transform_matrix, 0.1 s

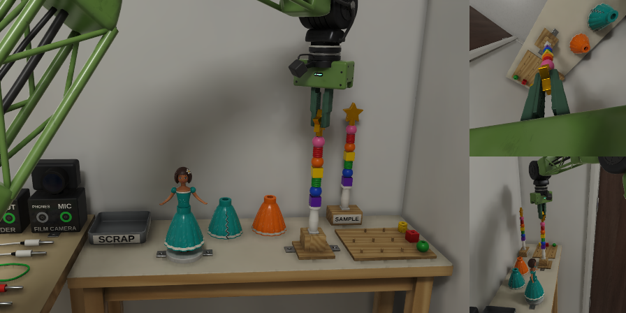R 935 17 271, 0 0 -100, -19 98 0, 11. Base. Camera 173 -495 465, 68 68 -27, 71 -70 1
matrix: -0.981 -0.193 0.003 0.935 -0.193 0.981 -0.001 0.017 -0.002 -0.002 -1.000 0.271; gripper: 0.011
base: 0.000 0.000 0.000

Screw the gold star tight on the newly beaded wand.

matrix: -0.980 -0.197 0.001 0.934 -0.197 0.980 0.000 0.017 -0.001 0.000 -1.000 0.271; gripper: 0.000
